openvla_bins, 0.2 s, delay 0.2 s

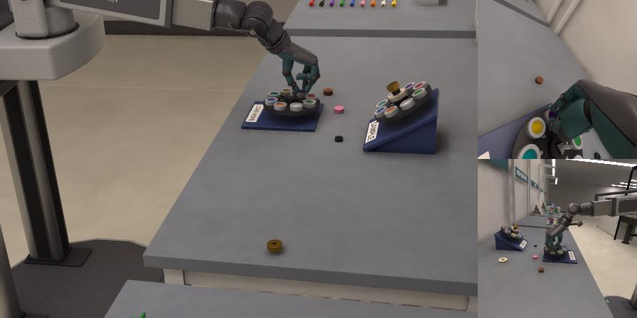R 160 -184 2036, 7 89 45, 95 -20 24, 10, tips 15 35 121, 24 60 122, 6 60 122, -9 32 78, -18 32 70. Base. Camera 831, -7 -89 -45

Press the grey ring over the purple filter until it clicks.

124 118 124 128 128 128 28 128 128 128 128 128 128 128 128 128 128 128 128 128 128 128 128 128 128
